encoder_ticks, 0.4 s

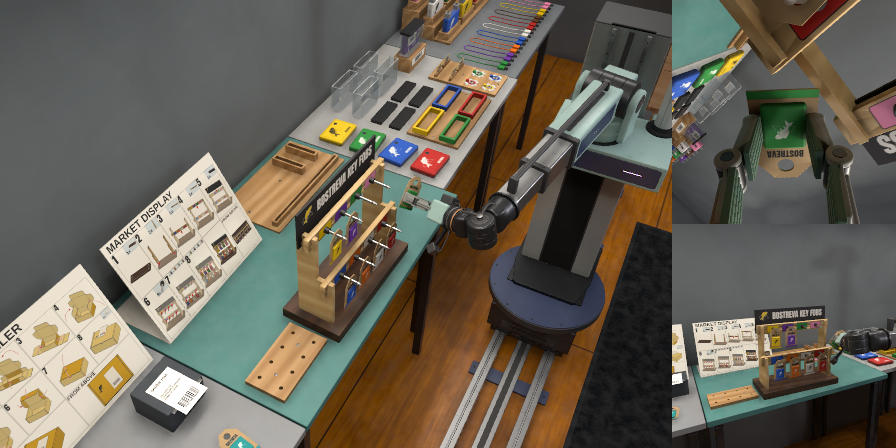R joints 12 86 118 118 -76 -99 -46, 648 -347 1013, -36 -90 -23, 68 -42 60, 35. Torso joints 626. Base. Camera 1893 95 2148, -64 -35 -68, -48 88 0
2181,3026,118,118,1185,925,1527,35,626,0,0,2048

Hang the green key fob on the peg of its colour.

2153,3012,129,129,1098,1030,1232,29,626,0,0,2048
